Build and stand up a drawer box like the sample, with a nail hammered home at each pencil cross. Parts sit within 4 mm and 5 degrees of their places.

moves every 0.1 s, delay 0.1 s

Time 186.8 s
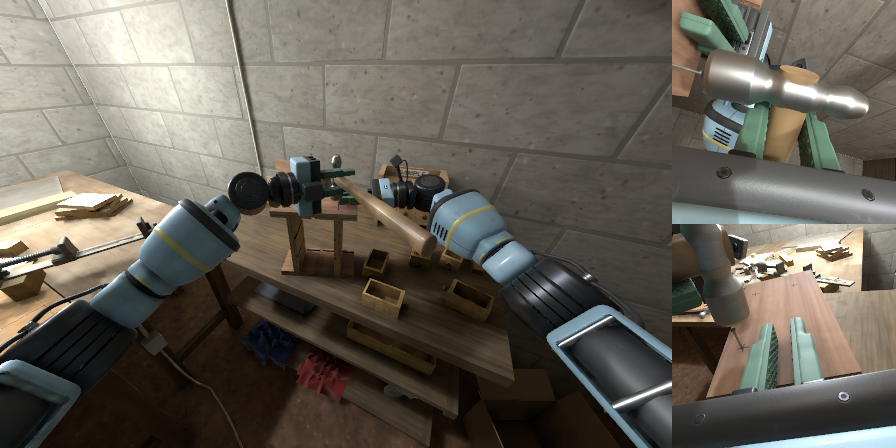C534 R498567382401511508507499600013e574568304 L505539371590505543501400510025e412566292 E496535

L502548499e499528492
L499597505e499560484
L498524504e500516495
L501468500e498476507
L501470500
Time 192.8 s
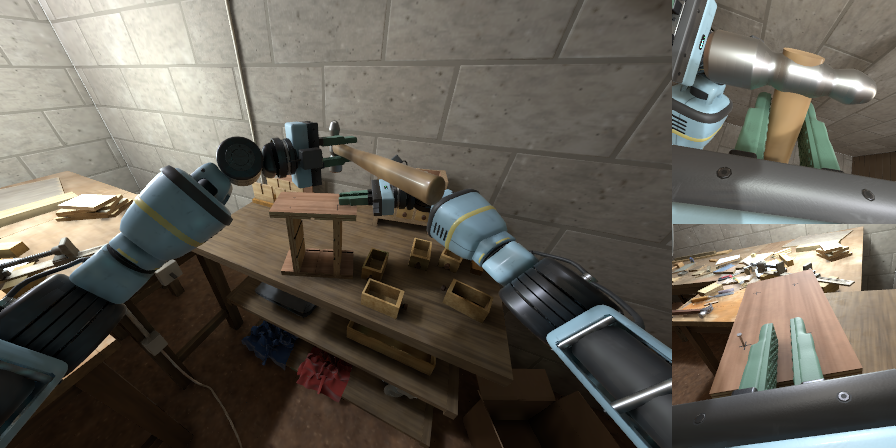C534 R498567382401511508507499600013e573568305 L505544370590503543499400509024e410571292 E496534

L498538504e501524492
L500469501e496477507
L501467501
L501488500
L499501502
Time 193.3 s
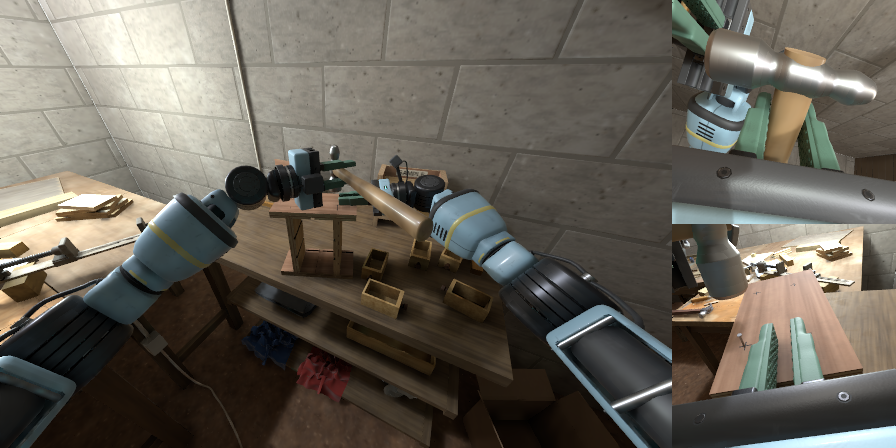C534 R498567382401511507507499600013e573568305 L505547370590502543498400510024e410572291 E496534

hold
hold
hold
L501500501
hold
hold
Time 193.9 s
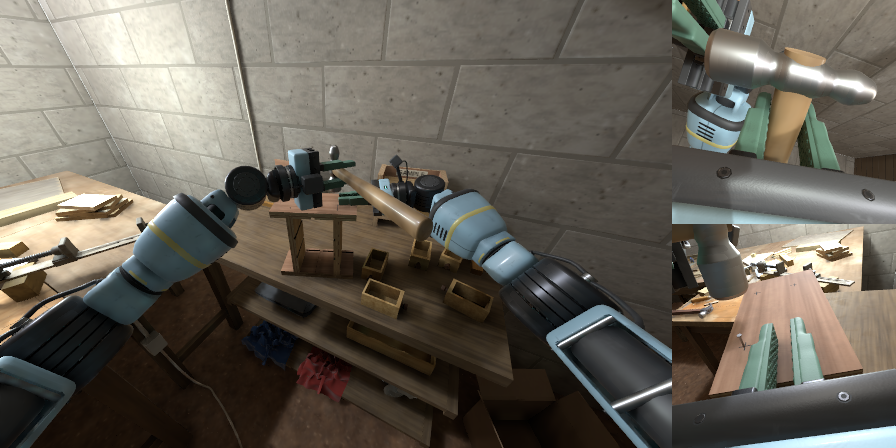C534 R498567382401511508507499600013e573568304 L505547370590502543498400510024e411572290 E496535

L503464496
L504444492
L503504494e495500498
L501596502e500558482
L499569505
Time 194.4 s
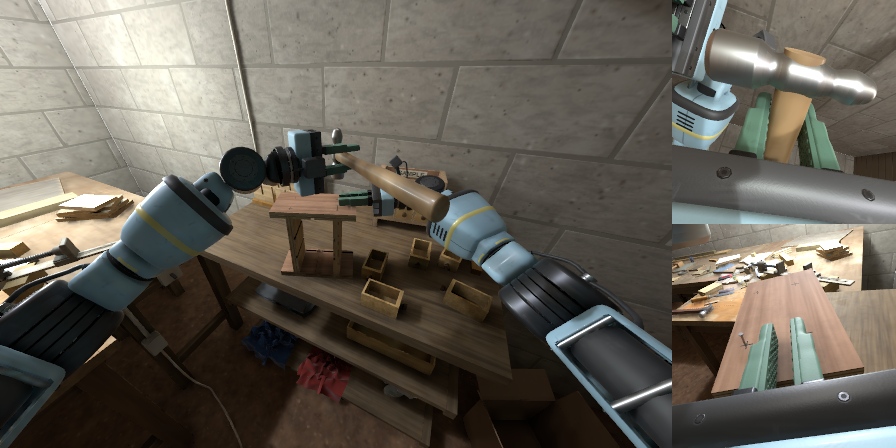C534 R498567382401511507507499600013e573568305 L507552368590502543498400509024e409575290 E496534

L499456502
L500416500e497441517
L501495499e498493501
L499594504e502558482
L498552505
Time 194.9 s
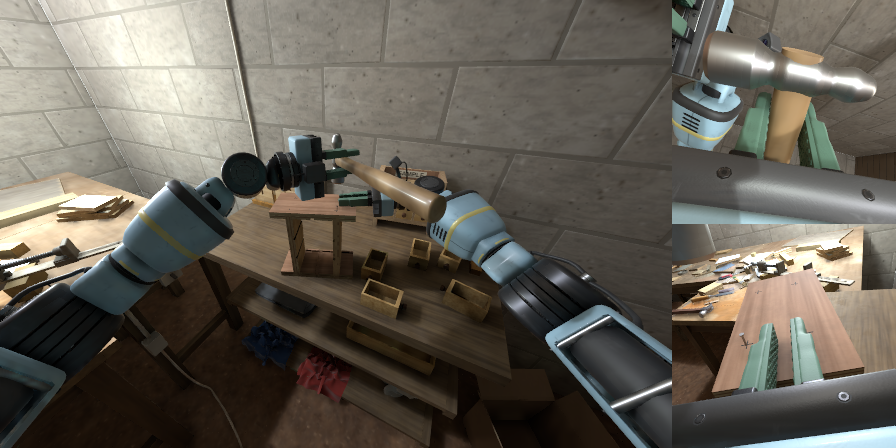C534 R498567382401511507507499600013e573568305 L507555368590503543498400510024e409577289 E496534

L500435502
L501424500e497446516
L501522499e498509496
L498597504e502560481
L498528504e501519495
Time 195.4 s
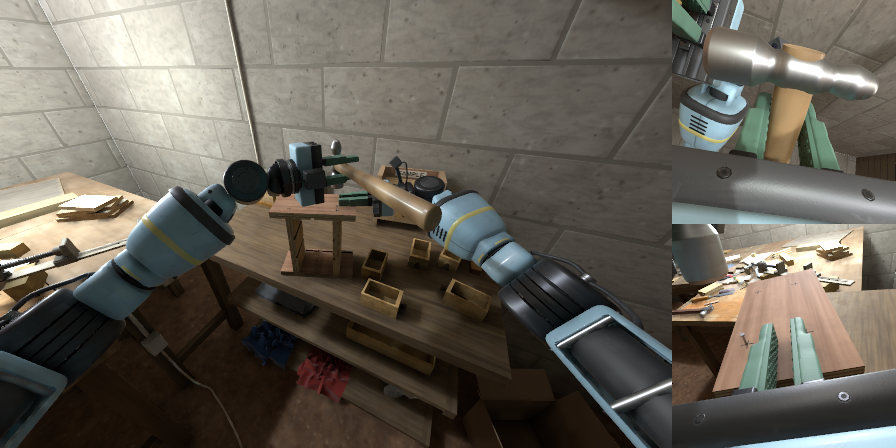C534 R498567382401510507507499600013e573568305 L506556368590502543498400510024e410578288 E496534

L501420501e499448516
L502438500e497456513
L501547500e500527491
L498595505e503561482
L498505504e503507499
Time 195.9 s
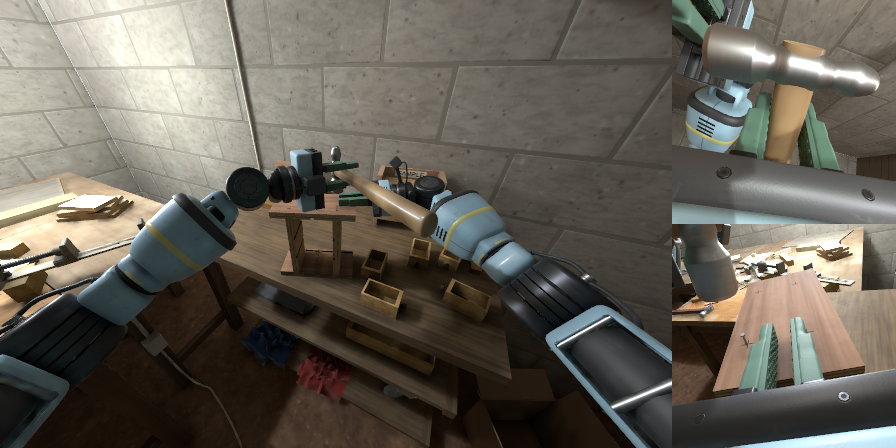C534 R498567382401510507507499600013e573568304 L507556368590501544497400509024e410578288 E496534

L501413500e504450518
L502456499
L501573502
L498578506
L498467503e498477507
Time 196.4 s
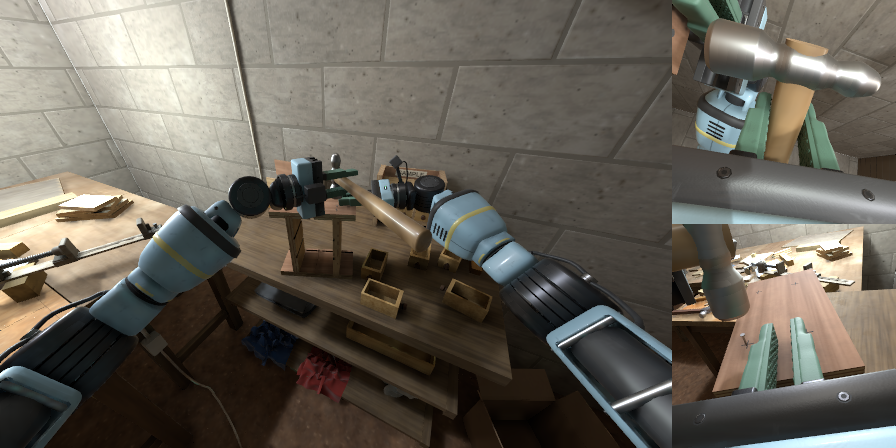C534 R498567382401511508507499600013e574568304 L507556367590501543497400508024e412581287 E496535

L501418499e495441518
L501496498e497494501
L500595503e503557481
L498543505e501527492
L500423502e499451516
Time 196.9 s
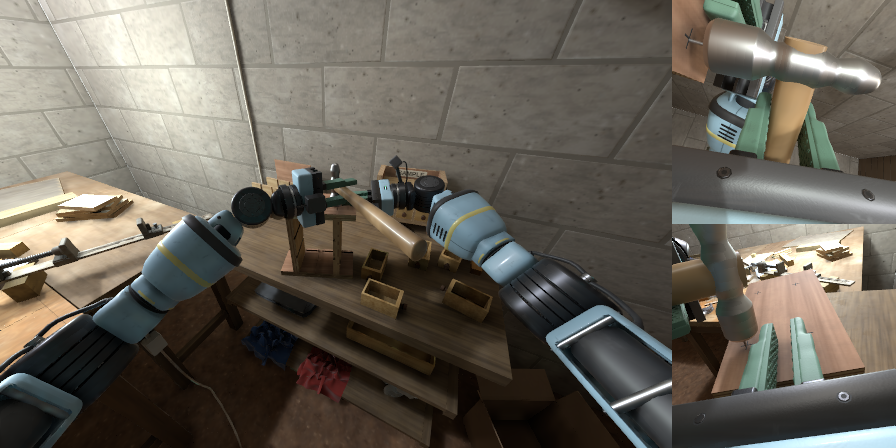C534 R498567382401511507507499600013e574568304 L507555367590501543497400509024e412580288 E496535

L502438500499500501500
L502543499
L499598504
L498530504e500518494
L500469502
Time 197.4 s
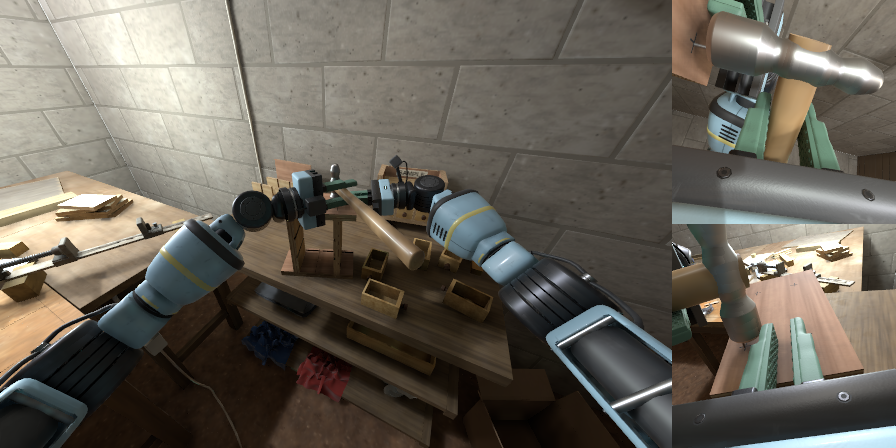C534 R498567382401510507507499600013e574568304 L507556367590501543497400508024e412580287 E496535

L500468501
hold
hold
L500500502
hold
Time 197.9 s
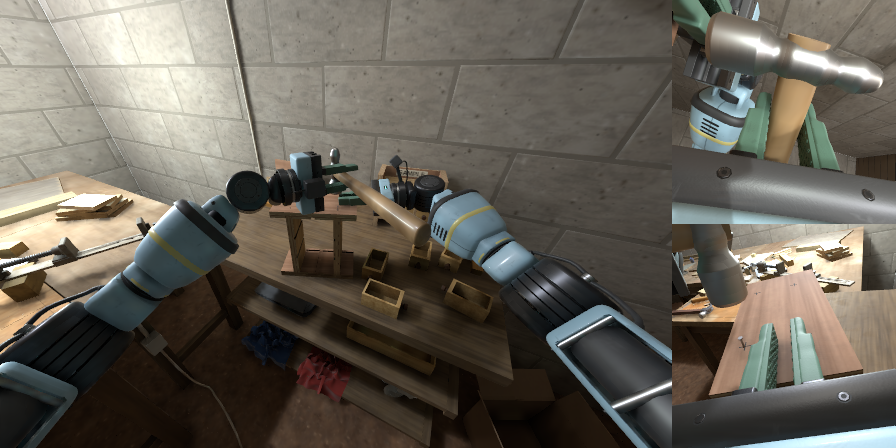C534 R498567382401511507507499600013e573568304 L507548367590502543498400509024e411575290 E496535

hold
hold
L500500502
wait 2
L500489501
L501479499501500501500
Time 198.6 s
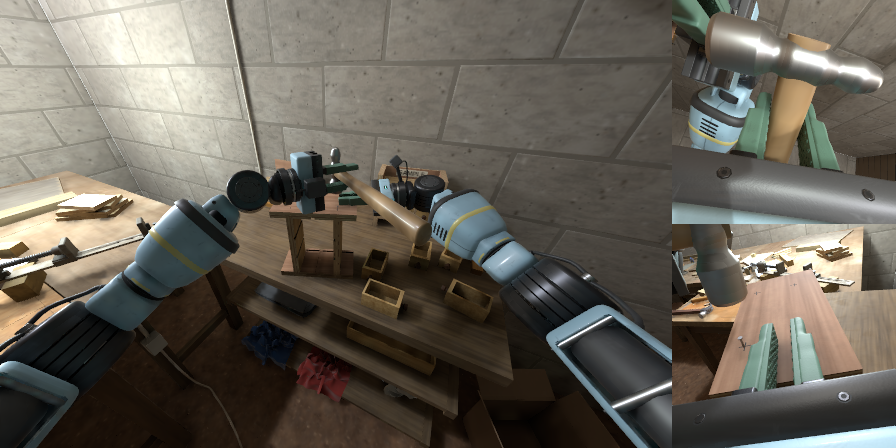C534 R498567382401511507507499600013e573568304 L507546367590502543498400509024e411574290 E496535

L505478493506501503500
L508485488512502505500
L511489484515502506500
L511492483516502507500e497495500
L512494482517503507500e497495500
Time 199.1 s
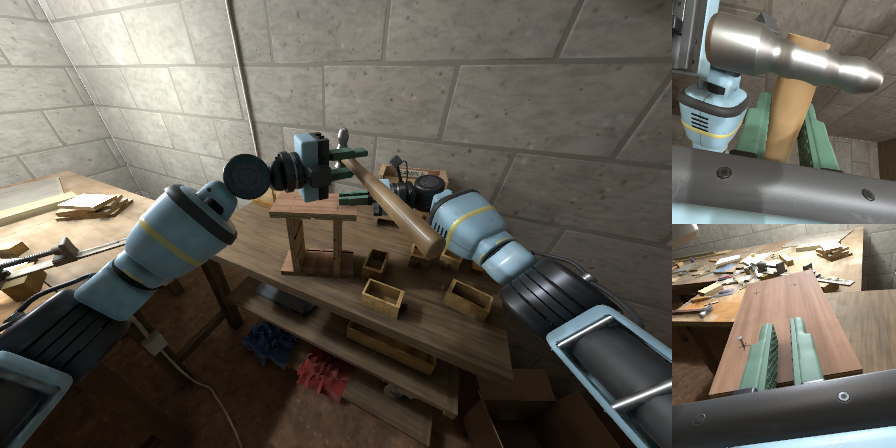C534 R498567382401511508507499600013e573568305 L511538360591502541507401488024e410569291 E496535

L511495482517503507500
L512495482516503507500
L512494482516503507500
L512494482517503507500
L511494483517502507500
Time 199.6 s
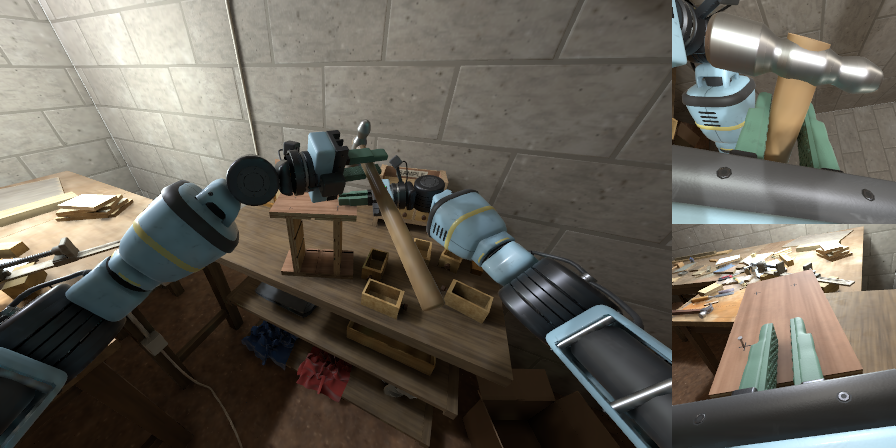C534 R498567382401511507507499600013e573568305 L518535350593502536519412457024e409567292 E496535

L512495482517502507500
L512495482516502507500
L512494482516503507500
L512494482516503507500
L512495482516503507500
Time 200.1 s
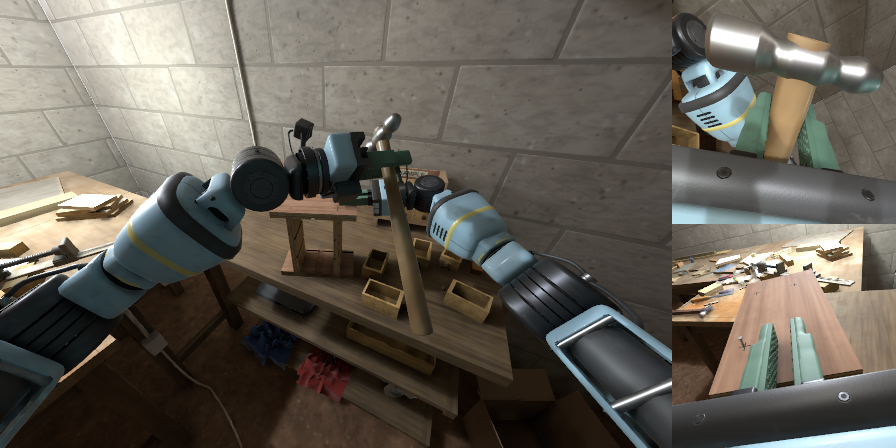C534 R498567382401511507507499600013e573568305 L524531339594504533527433431024e410564293 E496535

L511494482517502507500
L511495483517502507500
L512495482516503507500
L512494482516503507500
L512494482517502507500
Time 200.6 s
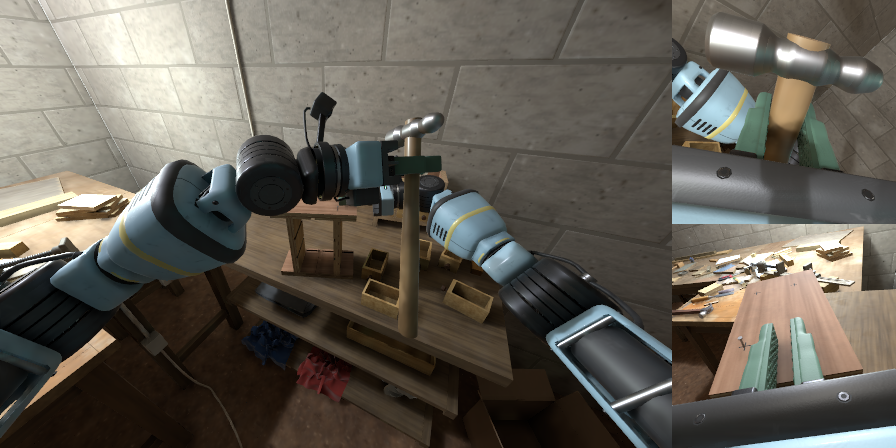C534 R498567382401511507507499600013e573568305 L531528329595507530530462413024e412558294 E496535

L511495483517502507500
L511495483516503507500
L510496485514502507500
L508496487512502506500
L507496490510502504500
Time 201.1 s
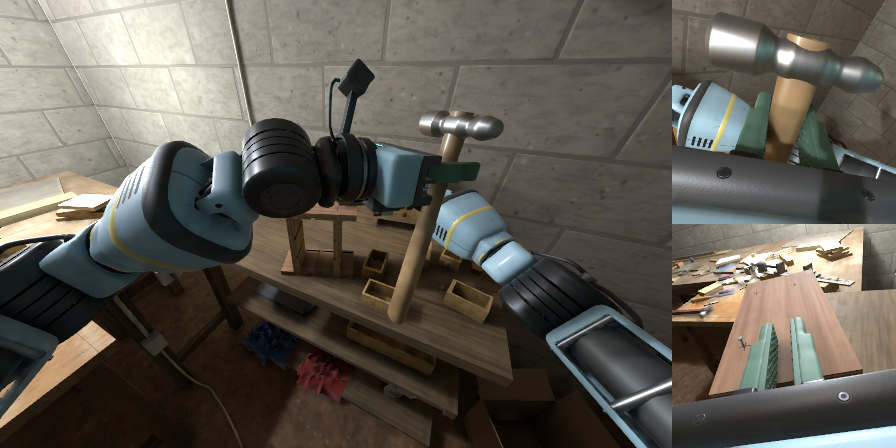C534 R498567382401511507507499600013e573568305 L536526320595511528529492405024e414550295 E496535

L505498493508501503500
L503499497
hold
hold
hold
hold
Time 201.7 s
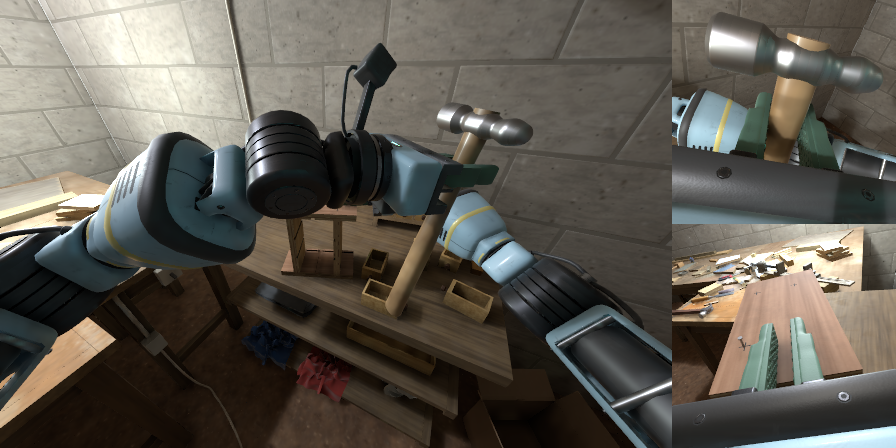C534 R498567382401511507507499600013e573568305 L538525317595512528528499404024e415549296 E496535

L499500502
L498500503
hold
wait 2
L500500502500500500510
L500500501500500500505
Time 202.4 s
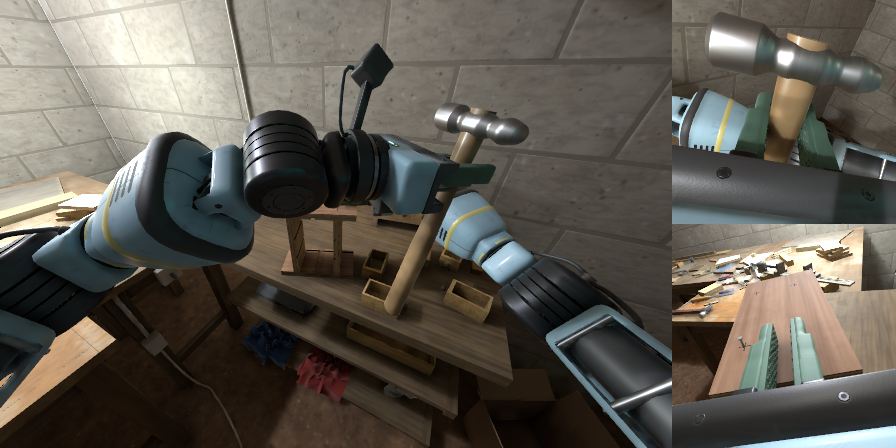C534 R498567382401511507507499600013e573568305 L537525318595512528528499404024e415549295 E496535

hold
hold
L500500502
hold
L500499502501500499500
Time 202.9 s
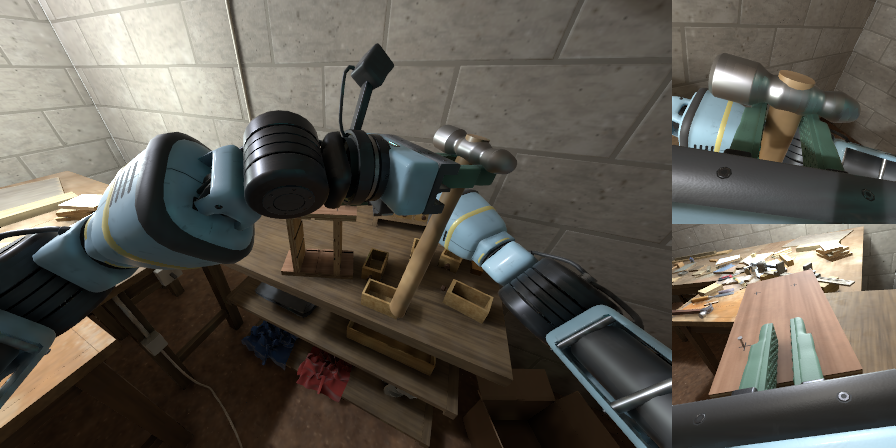C534 R498567382401511507507499600013e573568305 L537525317595512528528499404029e415549295 E496535

L500498502502500494500
L500497502503500489500
L499498502502500492500
hold
hold
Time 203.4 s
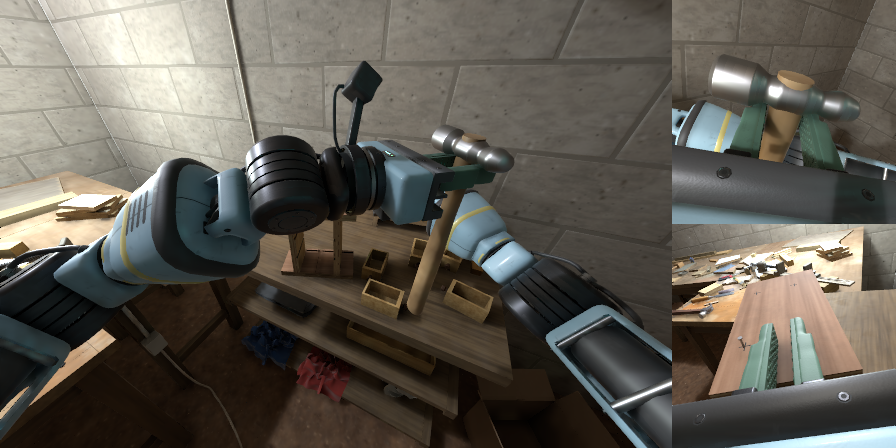C534 R498567382401511507507499600013e573568304 L537524317596500528528500404029e415556295 E496535

hold
L500501502500500499471
hold
hold
hold
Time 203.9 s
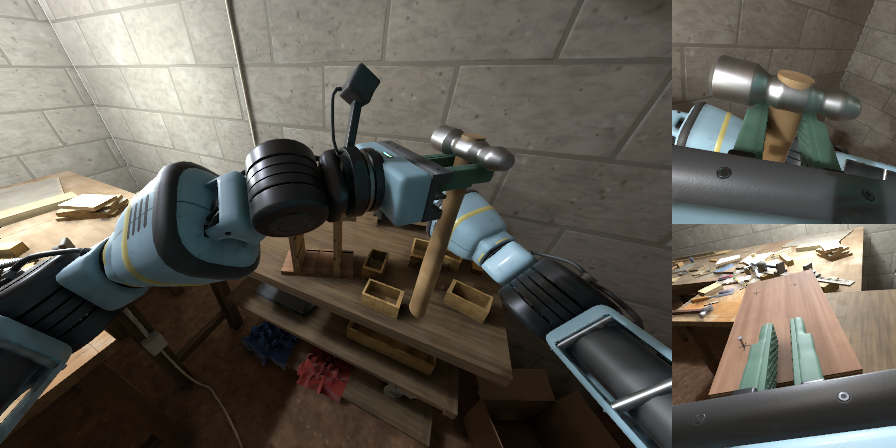C534 R498567382401511507507499600013e573568305 L537524318596500528528500404025e415557295 E496535

hold
hold
L498501506496500499500
L494502511492500498500
L490503517489499496500
L489504520486498494500
